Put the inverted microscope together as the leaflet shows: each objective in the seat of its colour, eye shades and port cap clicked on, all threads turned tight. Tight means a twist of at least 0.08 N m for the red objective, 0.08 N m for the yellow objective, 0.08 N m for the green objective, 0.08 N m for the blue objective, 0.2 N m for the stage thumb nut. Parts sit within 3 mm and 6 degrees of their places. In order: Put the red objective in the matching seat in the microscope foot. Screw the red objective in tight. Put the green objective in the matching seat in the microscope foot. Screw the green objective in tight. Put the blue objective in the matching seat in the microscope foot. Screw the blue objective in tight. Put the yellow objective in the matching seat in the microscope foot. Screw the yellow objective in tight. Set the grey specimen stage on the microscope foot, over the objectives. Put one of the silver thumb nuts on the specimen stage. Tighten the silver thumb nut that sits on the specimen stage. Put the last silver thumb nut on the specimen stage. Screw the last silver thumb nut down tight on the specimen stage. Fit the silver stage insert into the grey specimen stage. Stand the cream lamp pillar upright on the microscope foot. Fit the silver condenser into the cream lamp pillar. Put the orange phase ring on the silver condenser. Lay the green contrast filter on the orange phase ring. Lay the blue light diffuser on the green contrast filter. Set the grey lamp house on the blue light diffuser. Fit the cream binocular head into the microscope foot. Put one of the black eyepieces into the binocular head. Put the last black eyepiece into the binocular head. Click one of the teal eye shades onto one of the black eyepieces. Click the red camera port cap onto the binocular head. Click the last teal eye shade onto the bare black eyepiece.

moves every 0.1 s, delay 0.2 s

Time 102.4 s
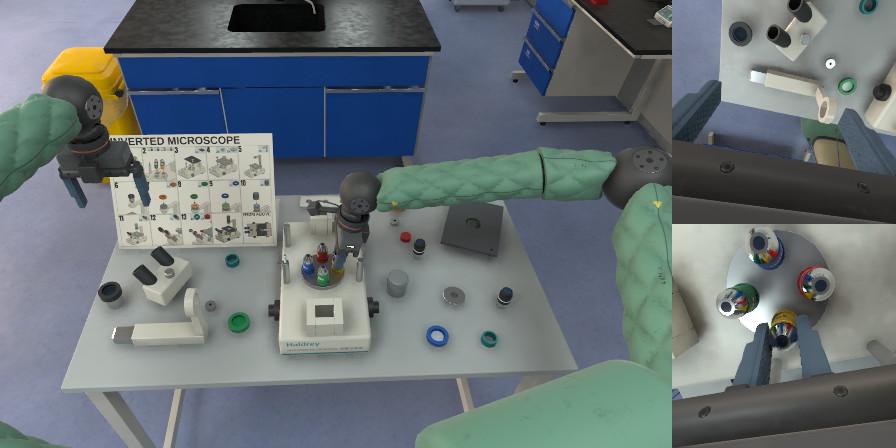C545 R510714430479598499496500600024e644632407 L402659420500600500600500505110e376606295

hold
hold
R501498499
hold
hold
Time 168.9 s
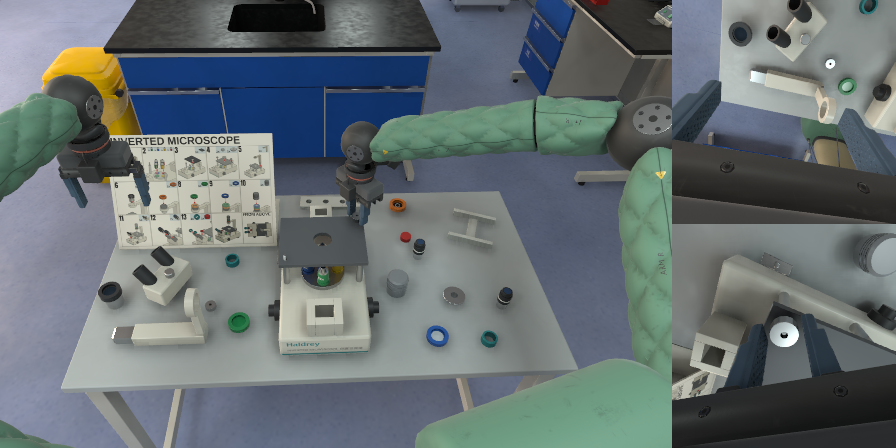C545 R522700454500600500577500437033e631605399 L402659420500600500600500505110e376606295

R500499499500446500500e502526512
R501499499500445500500
R501499499500445500500
R501498499500446500500e500522509
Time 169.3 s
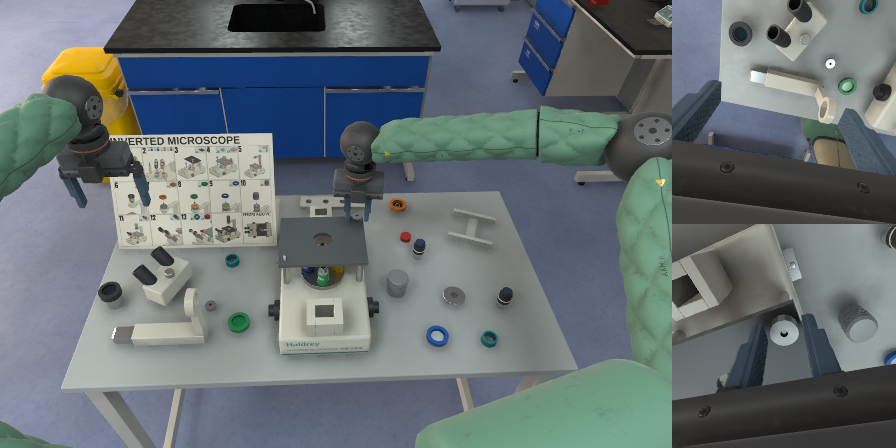C545 R522700454501600500599499512033e635614402 L402659420500600500600500505110e376606295

R501498499500446500500
R501498499499445501500
R502500499499445500500e499522508
R502499499500445500500
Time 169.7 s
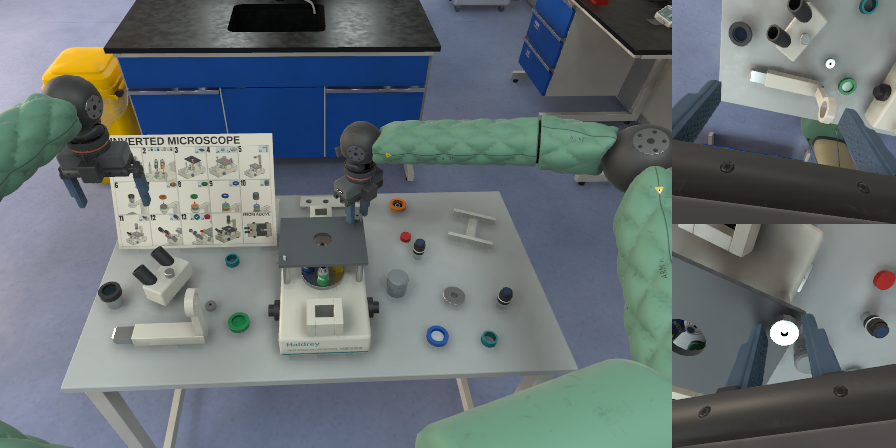C545 R522700454500600500553500585033e638622405 L402659420500600500600500505110e376606295

R500498498500445500500
R500499499500445500500
R501499499500444500500e496520507
R502498499500446500500
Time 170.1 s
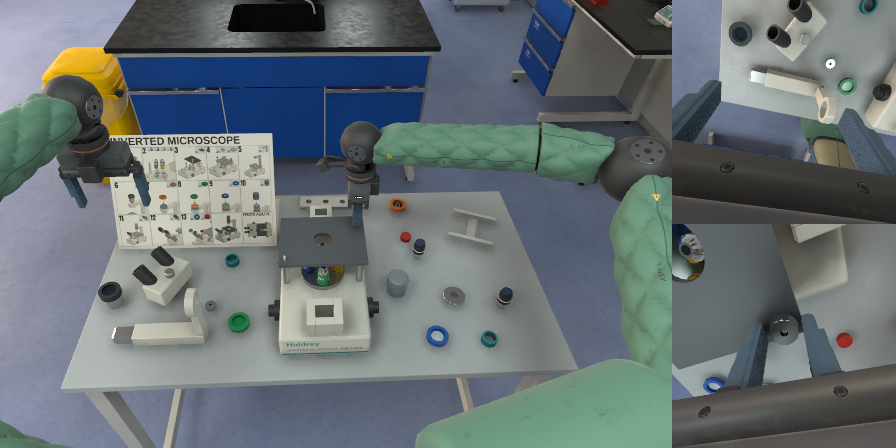C545 R522700454500600500486500599033e640628407 L402659420500600500600500505110e376606295

R502498499500446500500e496516505
R501499499499445500500
R501499499499446500500
R501499499500445500500e495516505
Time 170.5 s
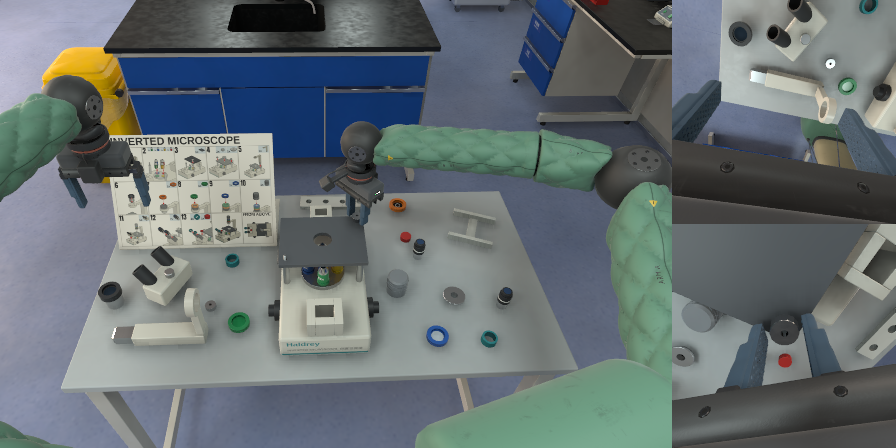C545 R522700454500600500414500552033e641634408 L402659420500600500600500505110e376606295

R501498499500445501500
R501498498500445500500
R501499499500445500500e494514504
R501499499500445500500
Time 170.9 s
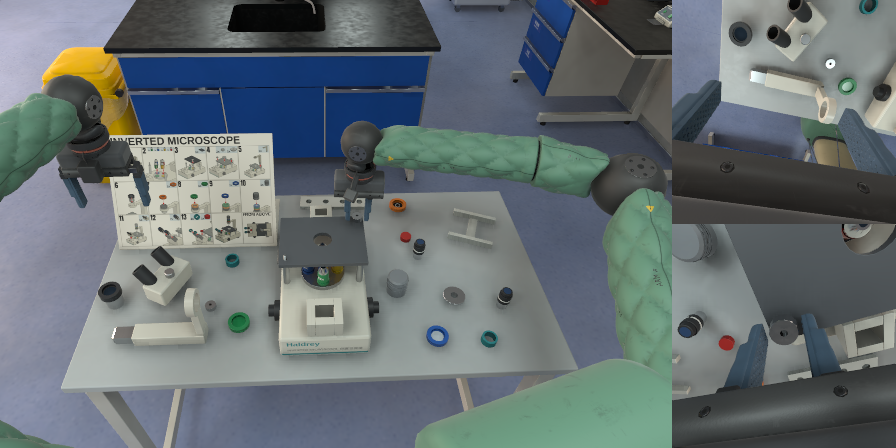C545 R523700454500600500401500484033e642639410 L402659420500600500600500505110e376606295

R501499499500446500500
R501499499500456500500
R501498499500468500480e492507503
R501498499500483500500
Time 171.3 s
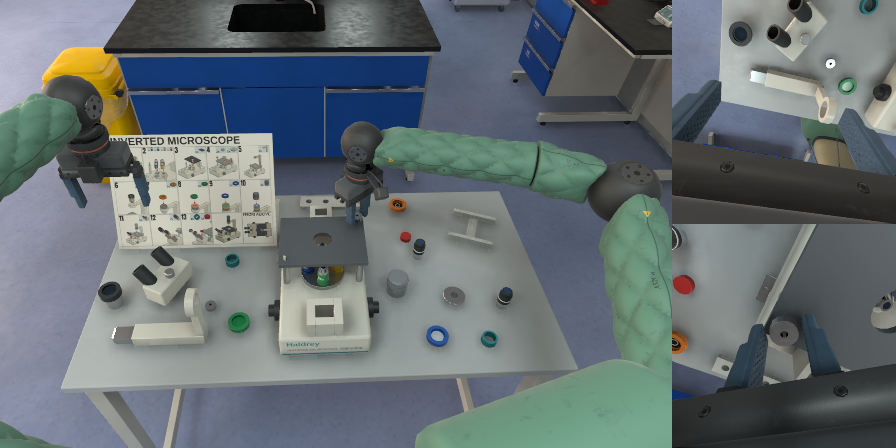C545 R523701454500600500437500422033e642643410 L402659420500600500600500505110e376606295

R501498498500494500500
hold
hold
hold
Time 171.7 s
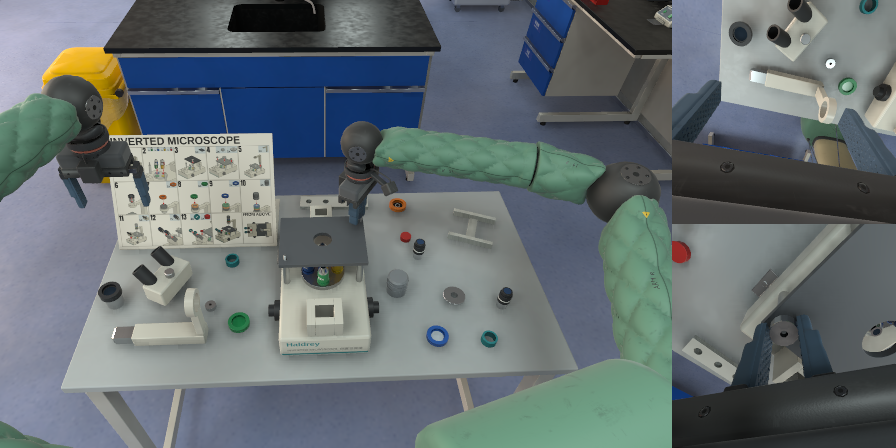C545 R522700454500600500450500413025e642643410 L402659420500600500600500505110e376606295

R501499499500512500500
R501499499500526500500
R501499499500540500500
R501499499500549500500e492494500
R501499499500553500500
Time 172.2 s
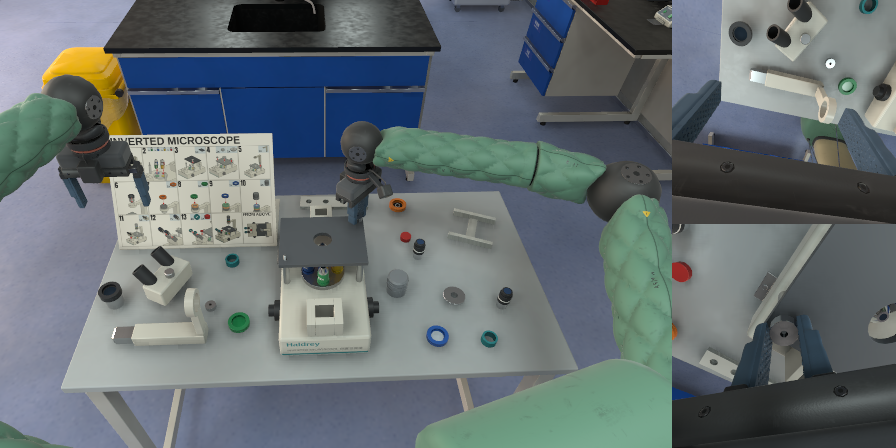C545 R522700454500600500424500435025e642642410 L402659420500600500600500505110e376606295

R501499499500553500500
R501499499501555500500
R501499499501555500500e491492500
R501499499500554500500
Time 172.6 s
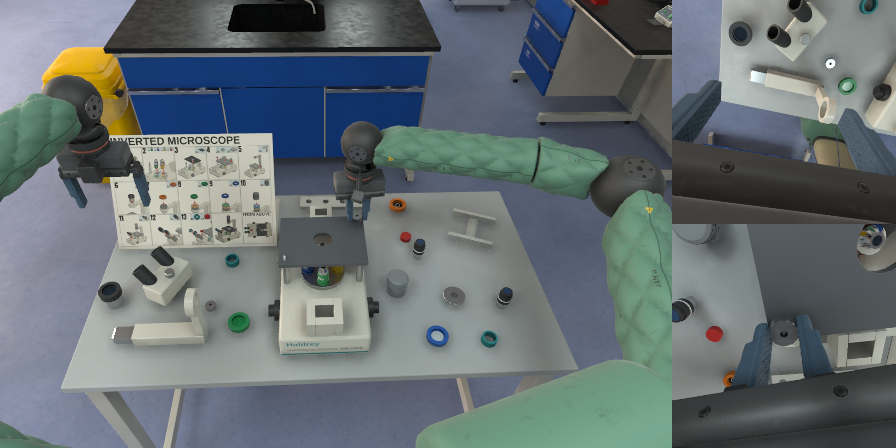C545 R522700454500600500400500506025e642638409 L402659420500600500600500505110e376606295

R501499499500553500500
R501499499500554500500e491491499
R501499499500555500500
R501499499500554500500
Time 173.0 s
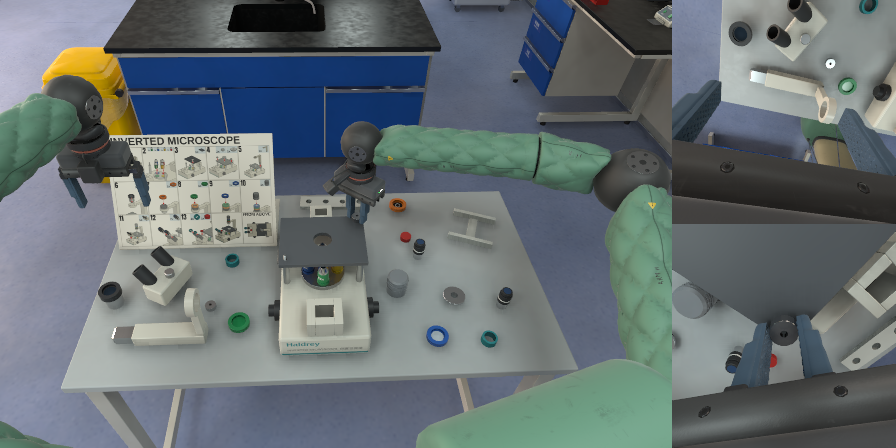C545 R522700454500600500434500575025e641633408 L402659420500600500600500505110e376606295

R501499499500554500500
R501499499500554500500e490489498
R501499499500555500500
R501499499500553500500
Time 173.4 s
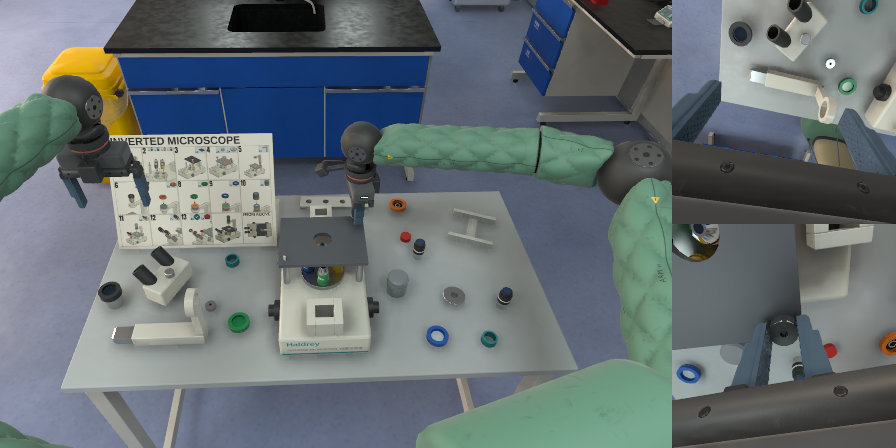C545 R522701454500600500507500600025e640627407 L402659420500600500600500505110e376606295

R501499499500553500500
R501499499500555500500e487487497
R501499499500554500500
R501499499500554499500
